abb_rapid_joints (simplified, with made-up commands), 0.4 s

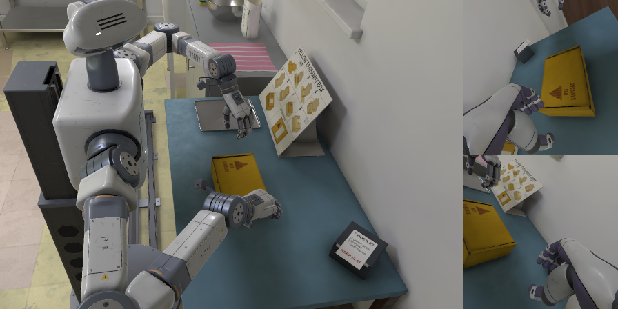R joints 34 90 -39 141 67 -38 25, 420 -229 984, 21 15 -97, 78 57 26, 39, tips 15 20 125, 21 74 125, 4 74 125, -12 75 122, -28 77 109. L joints 72 68 -73 130 83 -60 4, 424 174 956, -1 2 -100, -54 84 3, 50, tips 15 -14 124, 21 -79 125, 4 -79 126, -12 -79 121, -28 -81 109. Torso joints 665. Base. Camera 196 -828 1761, 17 73 -67, 99 -15 8
T_ROB_R: MoveAbsJ [34.5,89.9,-39.3,140.9,66.7,-37.8,25.2], v10, fine, tool0;
T_ROB_R: g_MoveTo 39.3;
T_ROB_R: Set_thumb [15.2,19.9,124.5];
T_ROB_R: Set_index [21.0,74.2,125.2];
T_ROB_R: Set_middle [4.1,74.2,125.0];
T_ROB_R: Set_ring [-12.2,74.5,121.7];
T_ROB_R: Set_little [-27.8,77.2,109.1];
T_ROB_L: MoveAbsJ [72.4,68.1,-72.5,130.0,83.4,-59.6,3.7], v10, fine, tool0;
T_ROB_L: g_MoveTo 50.0;
T_ROB_L: Set_thumb [15.1,-14.4,124.3];
T_ROB_L: Set_index [21.1,-79.5,125.2];
T_ROB_L: Set_middle [3.7,-79.2,125.5];
T_ROB_L: Set_ring [-12.2,-79.4,121.2];
T_ROB_L: Set_little [-27.6,-81.4,109.0];
Set_torso [665.4];
Set_base [0.0,0.0,0.0];

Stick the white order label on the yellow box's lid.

T_ROB_R: MoveAbsJ [34.0,89.1,-39.5,137.8,64.3,-33.2,26.5], v60, fine, tool0;
T_ROB_R: g_MoveTo 38.9;
T_ROB_R: Set_thumb [15.4,19.7,124.5];
T_ROB_R: Set_index [21.0,74.0,125.2];
T_ROB_R: Set_middle [4.1,74.3,124.9];
T_ROB_R: Set_little [-27.8,77.3,109.1];
T_ROB_L: MoveAbsJ [72.3,68.1,-72.5,130.0,83.3,-59.5,3.7], v10, fine, tool0;
T_ROB_L: g_MoveTo 49.5;
T_ROB_L: Set_thumb [15.2,-15.2,124.6];
T_ROB_L: Set_index [21.1,-79.6,125.2];
T_ROB_L: Set_middle [3.9,-79.1,125.6];
T_ROB_L: Set_ring [-12.1,-79.1,121.2];
T_ROB_L: Set_little [-27.6,-81.4,108.9];
Set_base [0.0,-0.2,0.0];
